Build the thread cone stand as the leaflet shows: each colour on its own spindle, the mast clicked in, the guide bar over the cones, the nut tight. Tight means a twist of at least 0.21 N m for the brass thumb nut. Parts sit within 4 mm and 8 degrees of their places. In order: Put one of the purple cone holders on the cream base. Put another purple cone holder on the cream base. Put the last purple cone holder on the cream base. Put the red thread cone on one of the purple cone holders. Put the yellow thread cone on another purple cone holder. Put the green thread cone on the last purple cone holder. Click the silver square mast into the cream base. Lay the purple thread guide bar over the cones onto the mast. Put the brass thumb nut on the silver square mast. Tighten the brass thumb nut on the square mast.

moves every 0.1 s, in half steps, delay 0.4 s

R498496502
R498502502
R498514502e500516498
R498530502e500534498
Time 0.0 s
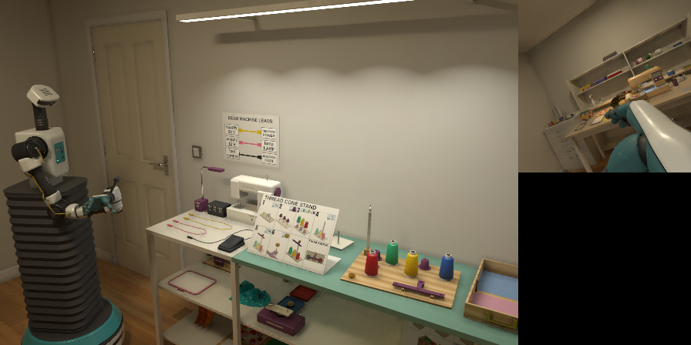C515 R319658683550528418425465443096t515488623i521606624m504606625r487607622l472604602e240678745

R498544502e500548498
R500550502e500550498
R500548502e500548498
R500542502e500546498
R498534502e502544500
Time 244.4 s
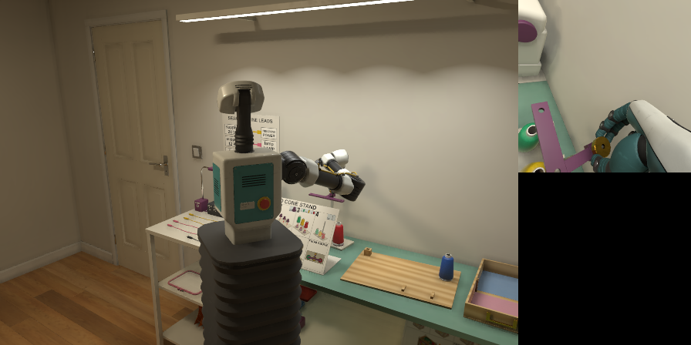C515 R592660753500600499510501599020t515528624i524563625m507564626r490540561l479540555e590623648

R497496497498606499500
R497496497499602498500r499501499l500501499
R497496497497590497500
R495494495498582499500
R495494495498560499500i499494498m500490496r500501499l500501499
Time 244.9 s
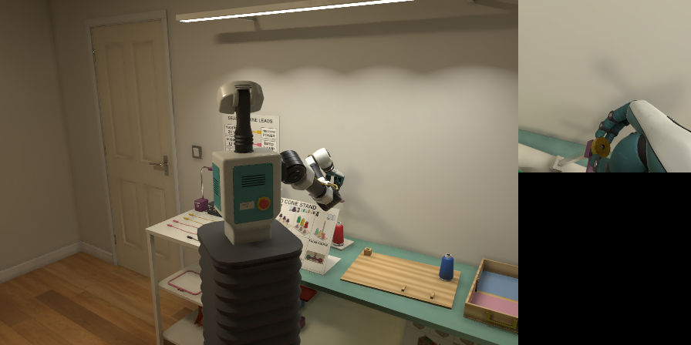C515 R592660753499600500585501553020t516528624i524562625m506563625r491541558l479540552e569638660

R495494495498528499500
hold
Rt501512497i499496499m499492497r500501499
hold
Rt500509498i499497499m499494498
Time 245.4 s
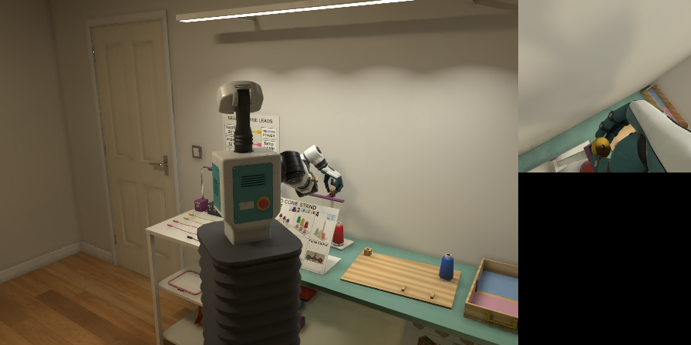C515 R592660753500600500599500488020t516528624i524562625m507564625r490542556l478541551e548629678

Rt500503499i500499499m500498499
R497496497500492500500t500499500i500501500m501501500r500499500
R499496498500466500500t500496500i500503500m501503500
R499496496500440500500t500494500i500505500m501506499r500499501l500500501
R499496496500422500500i500506500m500506499r500500503l500499501
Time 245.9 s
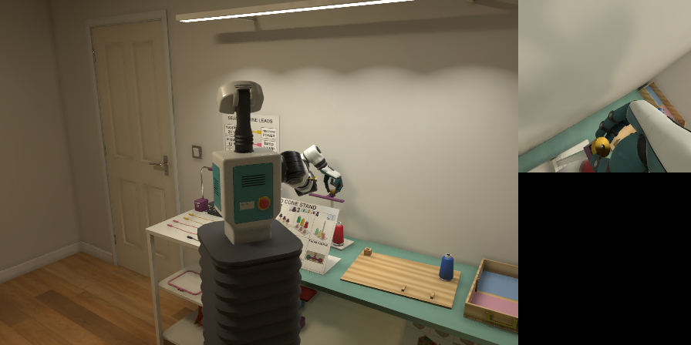C515 R592660753500600500599500487021t516528624i524563625m506564626r490543556l478542551e547628678

R499496496501410502500t499498500i500504500m499504500r500499503l501498505
R499496498501400502500m499501500r500499507l500499503
R499494498500396500500t499501500r500500504l501499506
R499494498500394500500t500501500m500499500r500500503
R497494497501394502500r500500502l501499504
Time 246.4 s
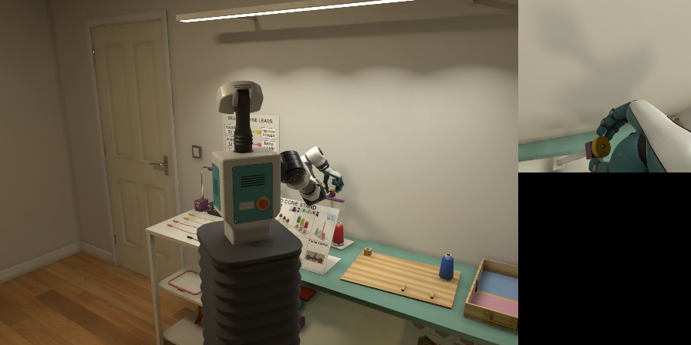C515 R592660753500600499595500531034t516522624i524570625m507571625r490542558l478541552e556636670

R497494497501400502500l500500502
R496494499501412502500r500500502
R498494499501420502500
R500494500501422502500r500499501
R502494501501424502500r500499501
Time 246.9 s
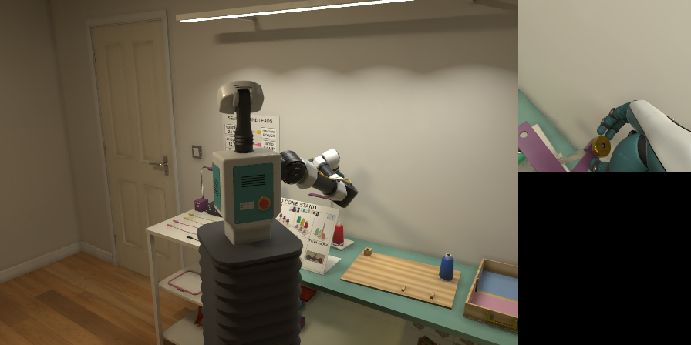C515 R592660752501600499531501595033t515523624i524571625m506571625r490541564l479539559e584631651

R500496500499426502500
R496496499502450501500
R494496498502476501500
hold
hold
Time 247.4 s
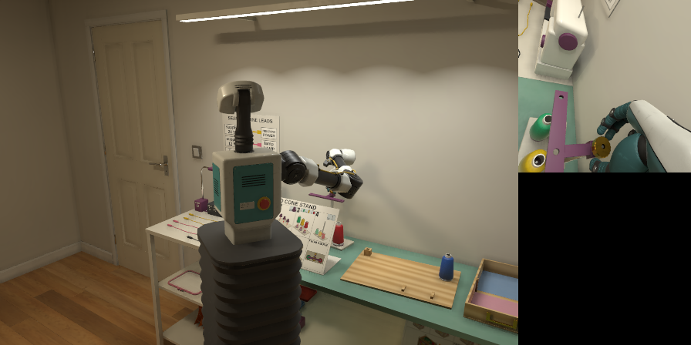C515 R592660752500600499461501592033t515523624i524571625m506571625r490540566l479539560e588621652

R500496494
hold
hold
R499496498500502500500t500509500i500491500m500490500
Rt500503500i499499500m500498500
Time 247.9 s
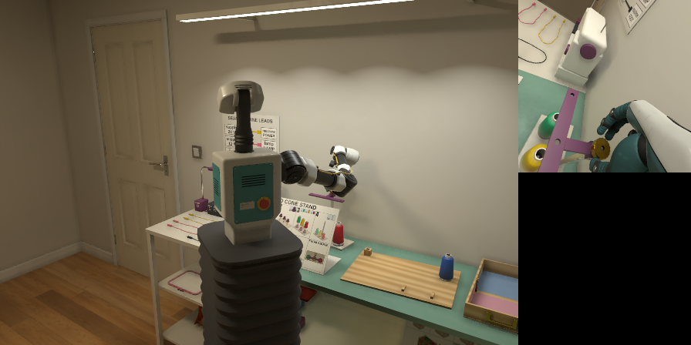C515 R592660753500600500446500584033t515523624i524571625m506571625r490540566l479539560e584621658

Rt501509498i499496499m500496498r500500498l500500498
R497496497500506500500t501514496i499495498m500495497r500500497
R499496498501532498500t501517495i499493498m500493497l501500497
R499496498501558498500i499494499r500500497
R497494497500572500500i499494499m499494498r500500497l501501498
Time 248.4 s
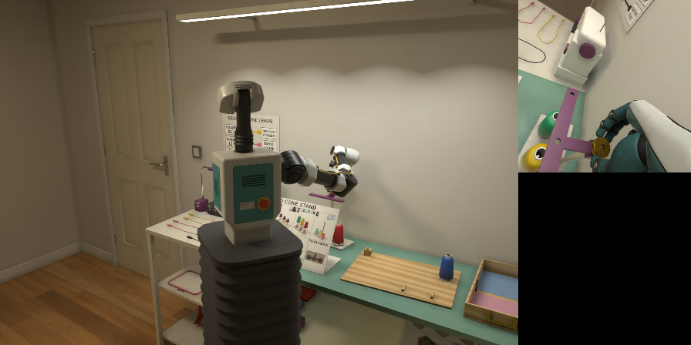C515 R592660753500600500447500584026t515526625i524567625m506566626r490540566l479539560e584621657

R496496499502576501500m499493498l500500498
R496496499502578501500t502515496r500500497l500500498
R496496499500584500500t502516496i499494498l500500498
R498496499500594500500r500501497l500501498
R498496499500602500500
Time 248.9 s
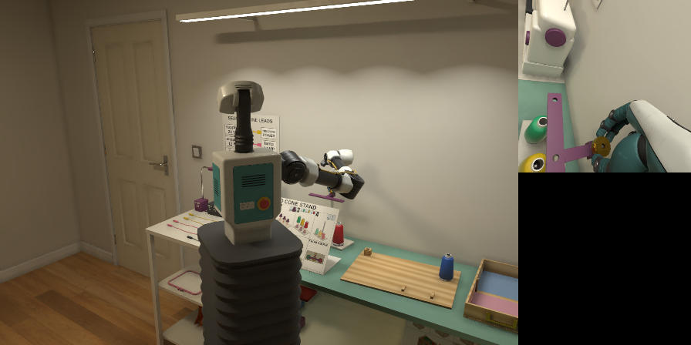C515 R592660752500600499485501599021t515529624i523565625m506566624r491540561l479540556e590621650

R499496498500606500500l500501498
R499496498498608499500r499501499
R499496498498608499500
R497496497498600499500
R497496497498588499500t502517495r500501499l500501499
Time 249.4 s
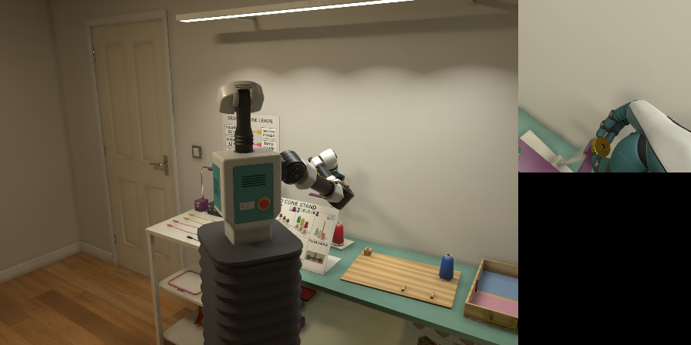C515 R592660753499600500561500579021t515528624i523564625m506565625r491541558l479541553e580633653

R499496498496580499500
R497496495496554499500
R497496495498524499500
R497496495
R497496495500500500500
